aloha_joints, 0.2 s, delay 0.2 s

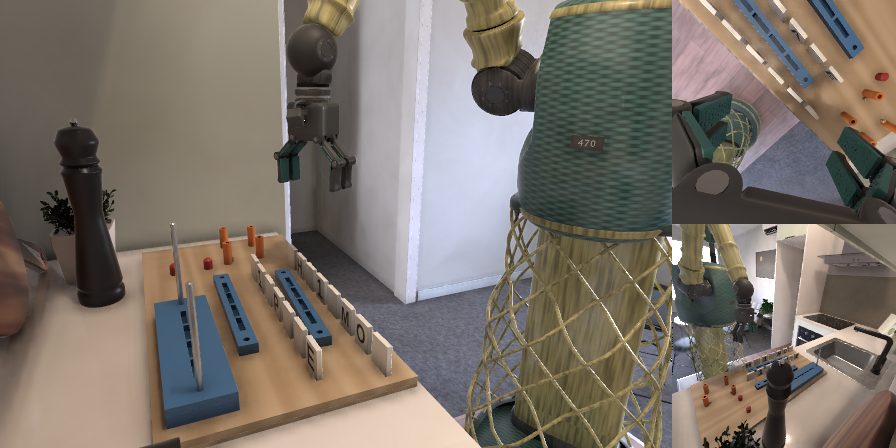R joints 153 8 -13 121 -1 -31 -14, 609 -364 197, 1 0 -100, 0 -100 0, 112. Torso joints 729. Base. Camera 1230 186 381, -74 -60 -30, -63 78 0
[2.672, 0.131, -0.225, 2.112, -0.012, -0.533, -0.253, 1.00, 0.729, 0.000, 0.000, 0.000]

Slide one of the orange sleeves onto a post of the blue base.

[2.671, 0.121, -0.239, 2.114, -0.001, -0.528, -0.266, 1.00, 0.729, 0.000, 0.000, 0.000]
